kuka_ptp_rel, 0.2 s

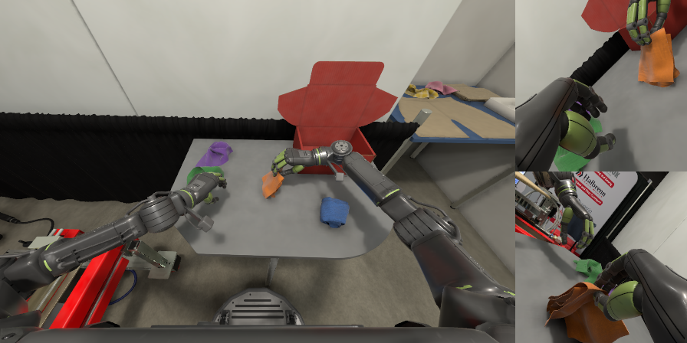R joints 49 33 -48 69 125 -68 -82, 517 -76 884, 0 61 -79, 0 79 61, 0, tips 15 45 121, 21 58 125, 4 59 124, -13 55 122, -28 56 109. L joints 30 56 -55 133 10 -52 55, 441 130 878, 38 -18 -91, -83 38 -42, 34, tips 15 -22 124, 21 -71 125, 4 -71 125, -13 -72 122, -28 -74 110. Torso joints 393. Base. Head 0 48. Camera 101 0 1360, 67 0 -74, 0 -100 0

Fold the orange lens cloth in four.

R: PTP_REL {A1 -0.89, A2 0.35, A3 0.70, A4 -2.69, A5 1.68, A6 -2.23, A7 -3.26}
